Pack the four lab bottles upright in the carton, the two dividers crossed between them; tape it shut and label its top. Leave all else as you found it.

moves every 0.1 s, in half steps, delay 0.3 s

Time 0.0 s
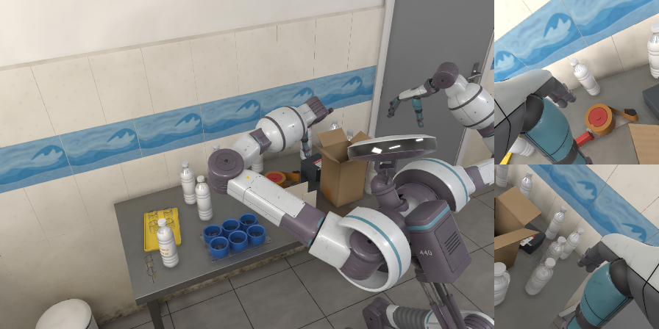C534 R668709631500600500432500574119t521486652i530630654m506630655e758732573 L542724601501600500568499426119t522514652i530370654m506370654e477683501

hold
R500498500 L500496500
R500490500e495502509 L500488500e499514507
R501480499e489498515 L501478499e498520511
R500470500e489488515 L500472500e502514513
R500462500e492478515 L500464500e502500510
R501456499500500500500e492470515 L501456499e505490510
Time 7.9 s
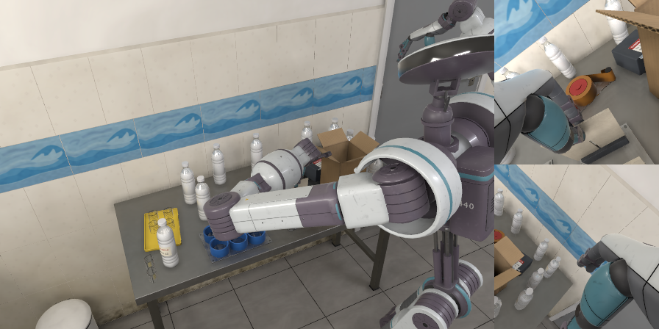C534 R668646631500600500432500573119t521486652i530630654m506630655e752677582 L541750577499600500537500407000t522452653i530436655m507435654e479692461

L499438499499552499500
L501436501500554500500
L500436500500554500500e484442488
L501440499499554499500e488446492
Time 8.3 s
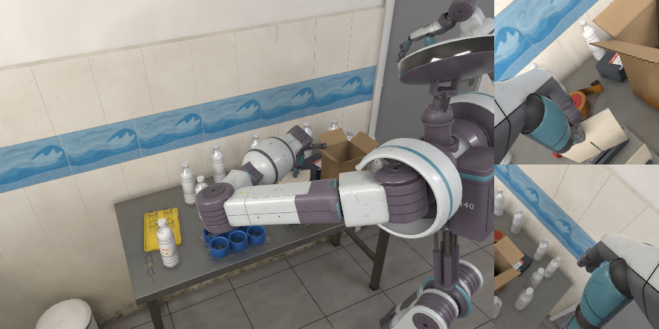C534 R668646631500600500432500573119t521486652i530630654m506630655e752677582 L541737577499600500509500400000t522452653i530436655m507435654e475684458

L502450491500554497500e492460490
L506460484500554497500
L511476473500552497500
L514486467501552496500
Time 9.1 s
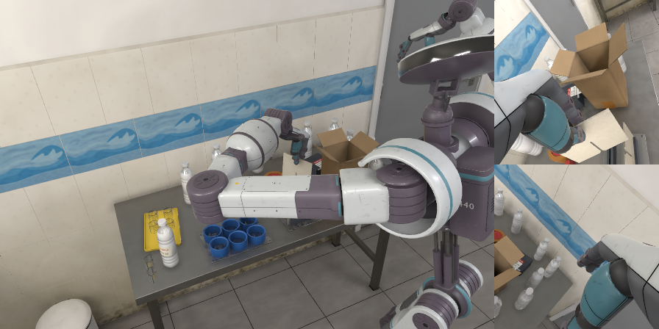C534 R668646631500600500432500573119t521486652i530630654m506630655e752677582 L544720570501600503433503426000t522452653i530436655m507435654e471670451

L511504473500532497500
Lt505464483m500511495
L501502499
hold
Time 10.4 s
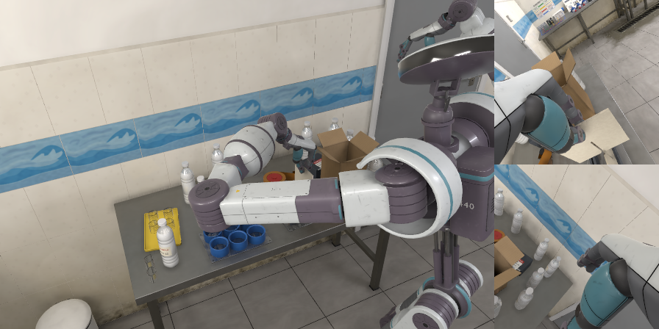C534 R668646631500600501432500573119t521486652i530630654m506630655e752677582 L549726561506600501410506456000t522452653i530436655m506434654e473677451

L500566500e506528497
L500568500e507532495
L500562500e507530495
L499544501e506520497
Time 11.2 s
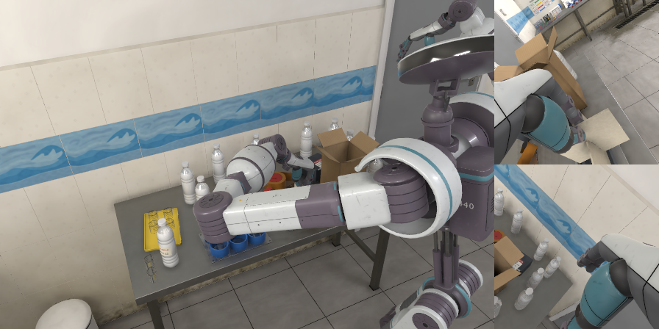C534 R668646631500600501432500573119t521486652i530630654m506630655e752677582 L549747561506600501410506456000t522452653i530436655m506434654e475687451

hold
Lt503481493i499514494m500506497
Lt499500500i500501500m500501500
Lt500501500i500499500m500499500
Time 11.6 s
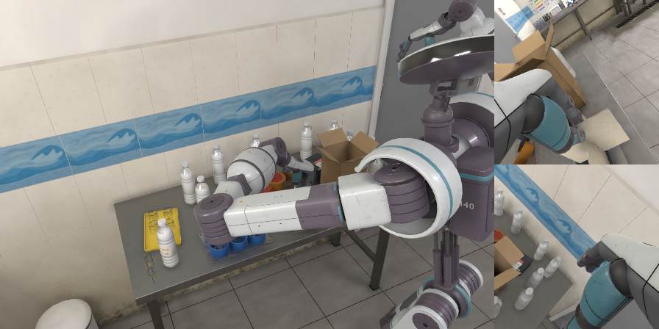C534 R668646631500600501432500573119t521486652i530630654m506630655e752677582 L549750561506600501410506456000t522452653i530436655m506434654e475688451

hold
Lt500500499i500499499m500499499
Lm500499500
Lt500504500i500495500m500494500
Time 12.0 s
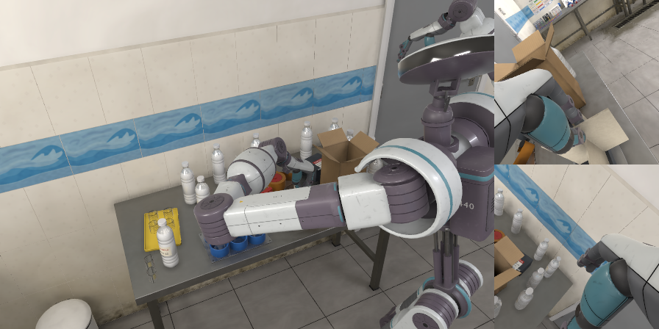C534 R668646631500600501432500573119t521486652i530630654m506630655e752677582 L549750561506600501410506456001t521455653i530434655m506433655e475688451

Lt500508500i500487500m500491500
Lt500511500i500486500m500489500
Lt500511500i500488500m500489500
Lt500506500
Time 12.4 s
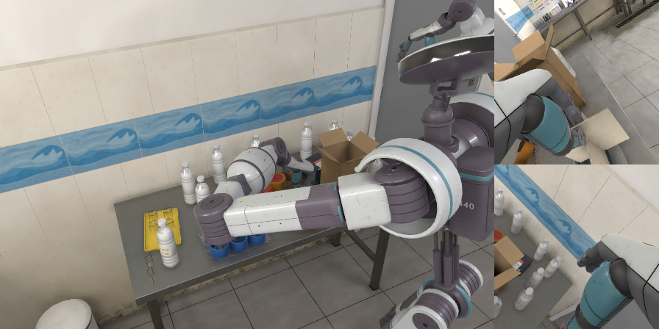C534 R668646631500600501432500573119t521486652i530630654m506630655e752677582 L549750561506600501410506456006t521457653i530431655m506430654e475688451

Lt500502500
hold
hold
L500492500
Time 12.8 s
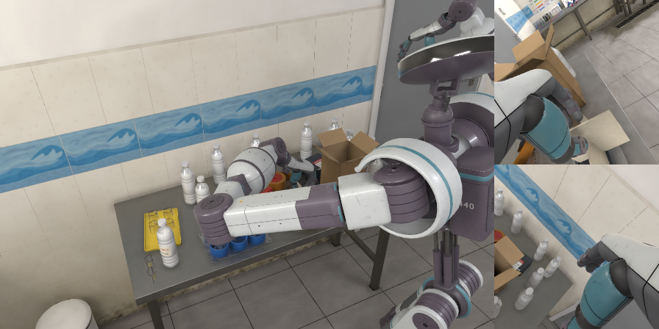C534 R668646631500600501432500573119t521486652i530630654m506630655e752677582 L549750561506600501410506456030t521468653i530417655m506417654e475688451

L500480500
L499464499500496500500
L496452496501488501500
L493456496502472504500
L491476495502450507500e484466464
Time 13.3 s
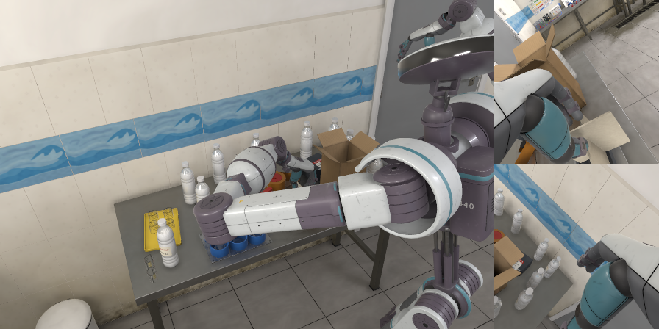C534 R668646631500600501432500573119t521486652i530630654m506630655e752677582 L549747561506600501410506456031t521468653i530417655m506417654e475686450

L493494493500436508500e490488458
L490498493503432508500e501520457
L488498495505430510500e506530467
L487502494505428510500
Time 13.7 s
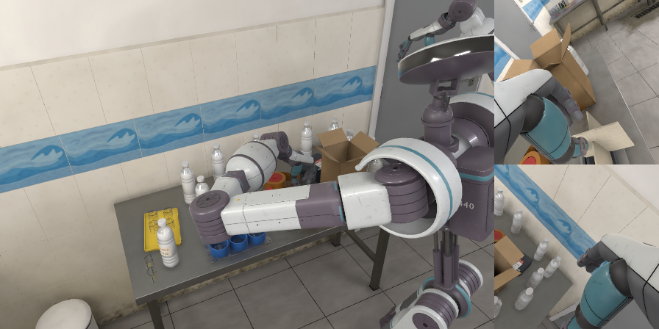C534 R668646631500600500432500573119t521486652i530630654m506630655e752677582 L547740561502600503421504439031t521468653i530417655m506417654e473681446

L488500495505426510500
L490500496503426511500
L489500498503426511500
L489504498503426511500e521540551
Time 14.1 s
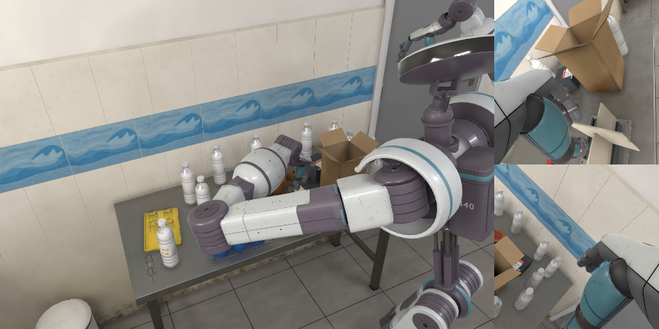C534 R668646631500600500432500573119t521486652i530630654m506630655e752677582 L544740559494600503467500406031t521468653i530417655m506417654e473688439

L490508496503430511500e523538561
L490514496502440510500e524538557
L491530498500456508500e525536541
L494548497499476507500e519532518
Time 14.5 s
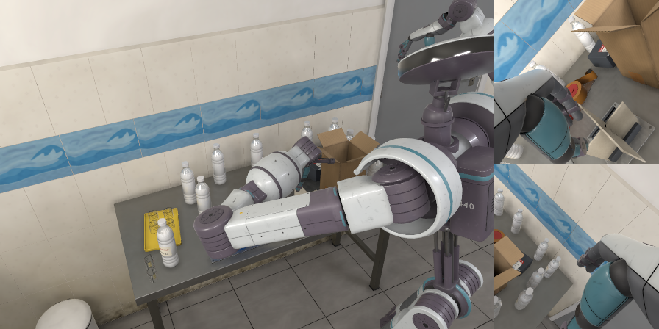C534 R668646631500600501432500573119t521486652i530630654m506630655e752677582 L541740558487599499520502402031t521468653i530417655m506417654e477696447

L499552499e511526502
L500534497
hold
hold
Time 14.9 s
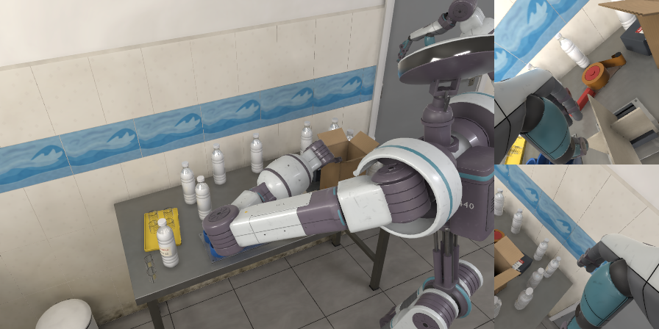C534 R668645631500600501432500573119t521486652i530630654m506630655e752677582 L540746558484599496544504410031t521468653i530417655m506417654e480701452

hold
hold
L501518501t500499500i500502500m500501500
L501536501t500495500i500505500m500504500
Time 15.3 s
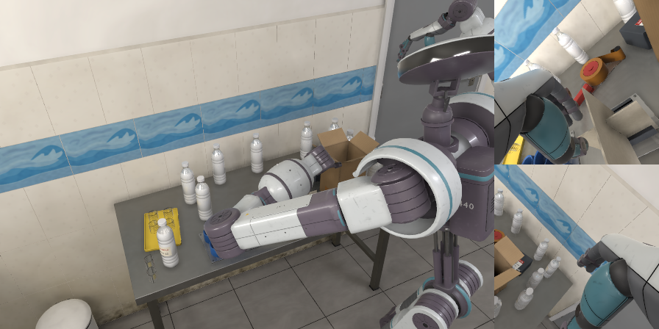C534 R668646631500600501432500573119t521486652i530630654m506630655e752677582 L539750557483598495545504411031t521468653i530417655m506417654e481703452

L501546501i500506500m500505500
L500538500i500506500m500505500
L501524499t500497500i500506500m500505500
L501510499t500497500i500506500m500505500
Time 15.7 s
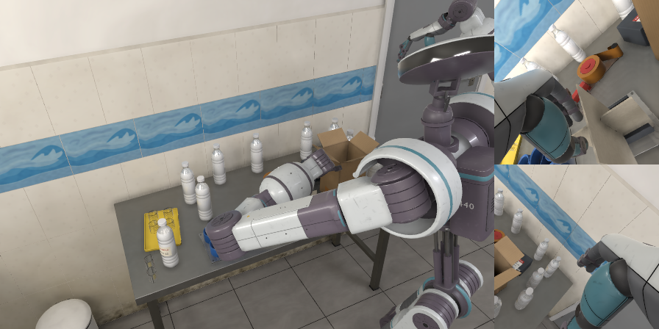C534 R668646631500600501432500573119t521486652i530630654m506630655e752677582 L540756557483598495545503411023t521464653i530421655m506420654e482706451

Lt500497500i500506499m500505500
Lt500497500i500506499m500505500
Lt500496500i500506500m500505500
Lm500505500
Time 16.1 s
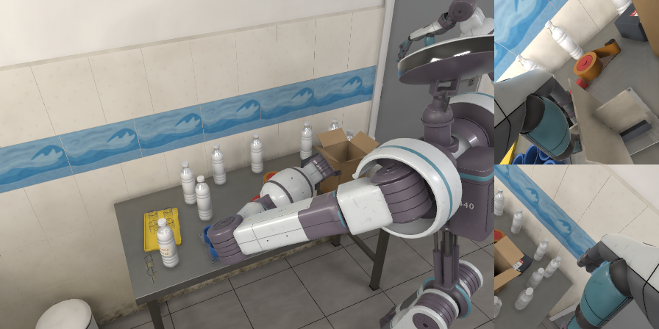C534 R668646631500600501432500573119t521486652i530630654m506630655e752677582 L540759557483598495545504411014t521461653i530427655m506426654e483708450

Lt500496500i500504500m500505500
Lt500496500m500505500
Lt500496500
Lt500493498i500505498m500502499
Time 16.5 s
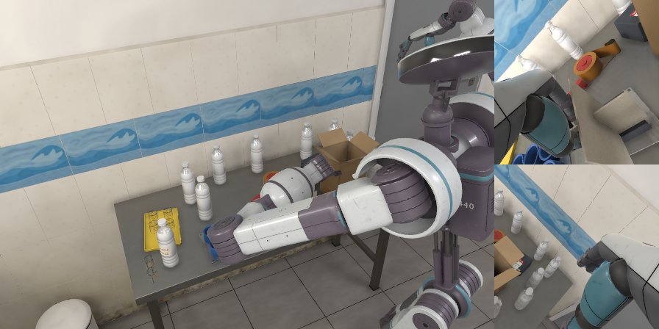C534 R668646631500600501432500573119t521486652i530630654m506630655e752677582 L540759557483598495545504411003t522457653i530434655m506432655e483708450

Lt502480492i499514494m500506496
Lt504467485i499522489m501511493
Lt505466484i499524488m501512493
Lt505466484i499524488
hold
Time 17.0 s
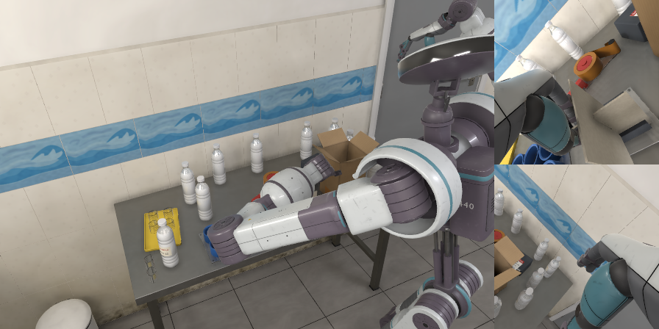C534 R668646631500600501432500573119t521486652i530630654m506630655e752677582 L540759557483598495545504411000t521453652i529437654m506435654e483708450

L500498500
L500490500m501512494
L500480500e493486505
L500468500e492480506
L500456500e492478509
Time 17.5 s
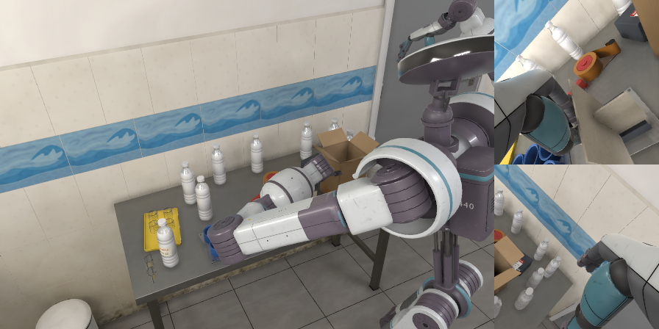C534 R668646631500600501432500573119t521486652i530630654m506630655e752677582 L540759557483598495545504411000t522453652i530437654m506435654e483707450

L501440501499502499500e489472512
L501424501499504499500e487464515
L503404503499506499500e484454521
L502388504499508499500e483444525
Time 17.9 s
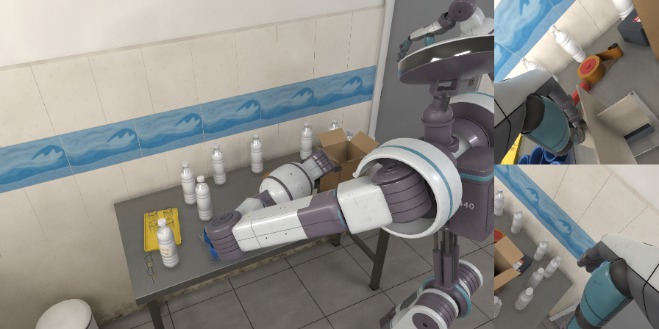C534 R668646631500600501432500573119t521486652i530630654m506630655e752677582 L540751557483598496544504410000t521453652i531437654m507435654e481703452

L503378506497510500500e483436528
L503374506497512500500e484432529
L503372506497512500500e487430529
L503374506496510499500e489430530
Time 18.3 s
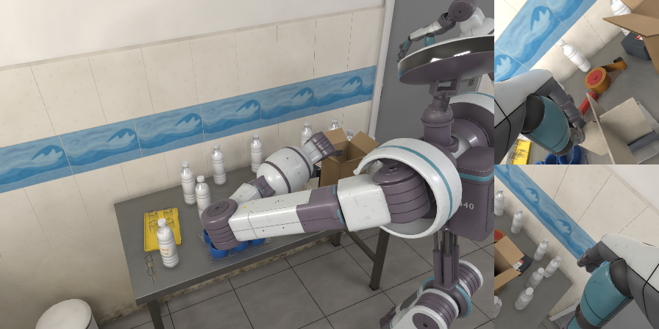C534 R668646631500600501432500573119t521486652i530630654m506630655e752677582 L540733558483599496541503409000t521453652i531437654m507435654e478695455

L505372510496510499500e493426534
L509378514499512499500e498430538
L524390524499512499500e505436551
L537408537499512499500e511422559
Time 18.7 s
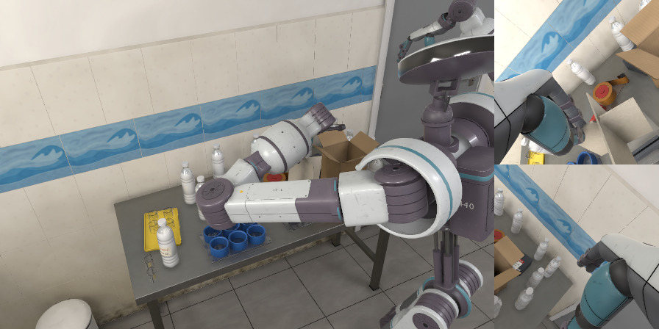C534 R668645631500600501432500573119t521486652i530630654m506630655e752677582 L541703559483598496532501405000t521453652i531437654m507435654e475676463

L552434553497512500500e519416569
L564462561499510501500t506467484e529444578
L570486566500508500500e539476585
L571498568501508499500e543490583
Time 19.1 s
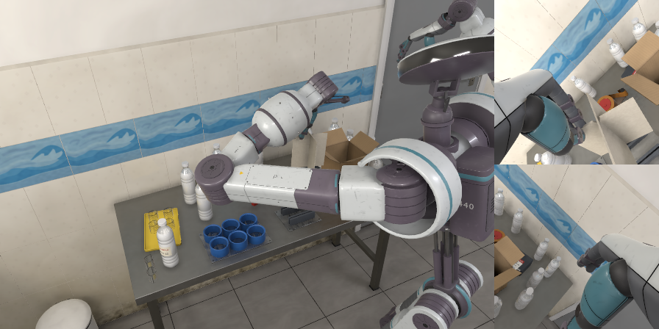C534 R668645631500600501432500573119t521486652i530630654m506630655e752677582 L546681565483599496523500403000t521453652i531437654m507435654e477660475

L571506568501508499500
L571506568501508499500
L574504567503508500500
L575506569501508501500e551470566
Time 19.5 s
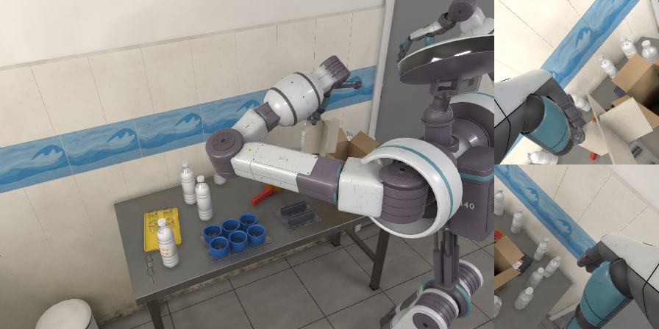C534 R668646631500600500432500573119t521486652i530630654m506630655e752677582 L561678580483598496517499401000t521453652i531437654m507435654e486657493

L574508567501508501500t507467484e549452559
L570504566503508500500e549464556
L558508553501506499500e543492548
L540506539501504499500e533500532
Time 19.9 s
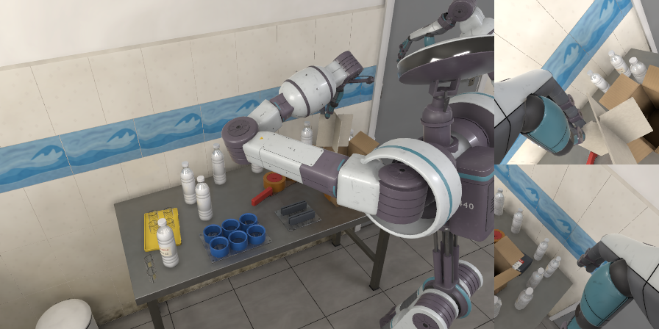C534 R668645631500600501432500573119t521486652i530630654m506630655e752677582 L577679594482598497512499401000t521453652i531437654m507435654e498651508

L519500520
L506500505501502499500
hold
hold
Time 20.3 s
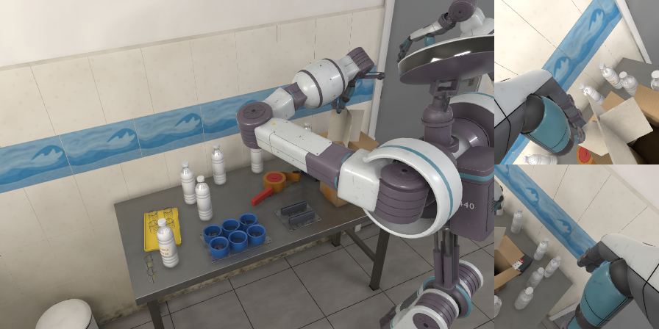C534 R668646631500600501432500573119t521486652i530630654m506630655e752677582 L588680605482598498508499400000t522453652i531437654m507435654e505649516

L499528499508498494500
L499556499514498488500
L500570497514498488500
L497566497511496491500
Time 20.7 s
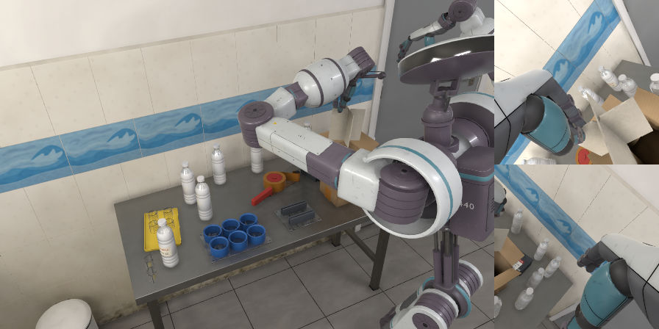C534 R668645631500600501432500573119t521486652i530630654m506630655e752677582 L588680605483599499507500400000t522453652i531437654m507435654e504651515

L500566497507498495500e489546485
L501566499503498497500t508467485m499513493e495538490
L503564497500488500500e504532501
L503564494500476500500e516534512
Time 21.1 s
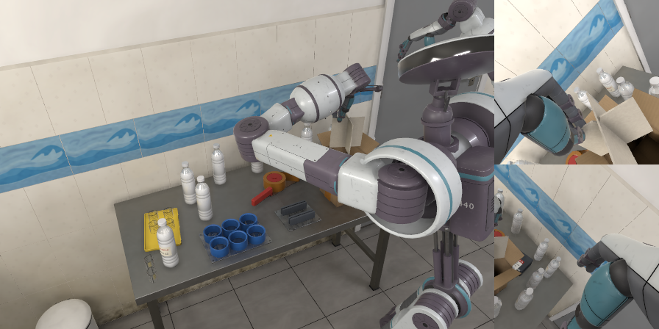C534 R668646631500600501432500573119t521486652i530630654m506630655e752677582 L588693605490599507510508401000t522453652i531437654m507435654e501662512

L504562490500464500500m502511494e526536521
L505558486500456500500e535536527
L506558484500452500500e541538529
L505560486501454501500e542540528
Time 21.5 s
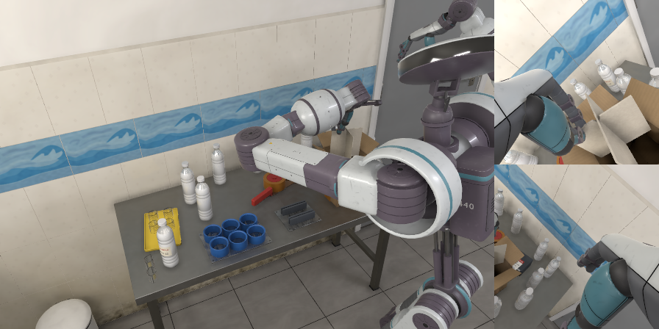C534 R668646631500600501432500573119t521486652i530630654m506630655e752677582 L588708604490599507522509403000t522453652i531436654m504436654e503671513

L505570491500468503500e533542517
L503578497499484501500e520542505
L499582499e510542495
L497586500500498500500e505542488
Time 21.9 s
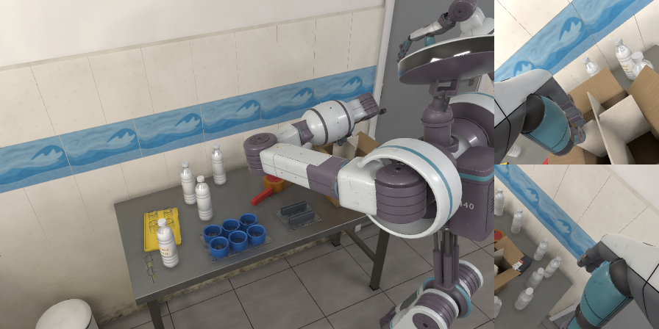C534 R668646631500600501432500573119t521486652i530630654m506630655e752677582 L589721601489599504552509415000t522453652i531436654m505436654e511680517

L499584501e505540488
L500580500e505538488
L501568499e504534490
L500548500
